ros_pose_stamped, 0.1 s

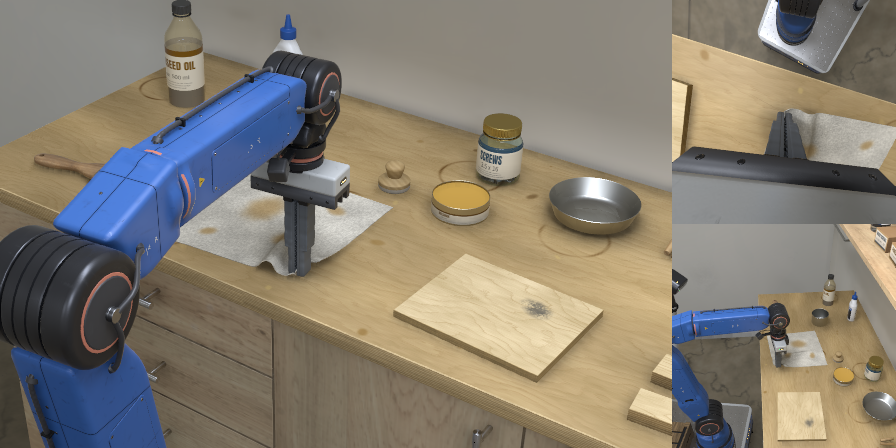R 620 35 13, -1 -1 -100, -30 95 0, 2. Camera -310 -912 895, 62 59 -52, 69 -72 2
pose: {position: {x: 0.6199, y: 0.0347, z: 0.0133}, orientation: {x: 0.154, y: -0.988, z: 0.002, w: 0.005}}
gripper: {position: 0.0022}

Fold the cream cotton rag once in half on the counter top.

pose: {position: {x: 0.6198, y: 0.0360, z: 0.0125}, orientation: {x: 0.154, y: -0.988, z: 0.002, w: 0.006}}
gripper: {position: 0.0054}
